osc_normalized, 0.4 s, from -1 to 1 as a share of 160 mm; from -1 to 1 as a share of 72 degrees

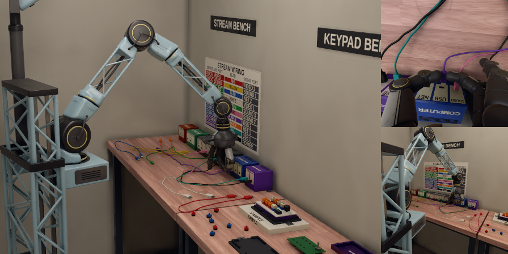R 687 -220 51, 2 -5 -100, 22 97 -5, 8, tips 0 -18 159, 30 90 178, 0 13 161, -30 91 178. Base. Camera -899 -2158 818, 57 79 -23, 81 -58 1

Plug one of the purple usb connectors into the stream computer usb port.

[0.012, -0.015, 0.000, 0.004, 0.005, 0.007, 1.00, 0.000, 0.000, 0.000, 0.000, 0.021, -0.009, 0.000, 0.000, -0.006, 0.000, 0.017, -0.009, 0.000, 0.000, 0.000]
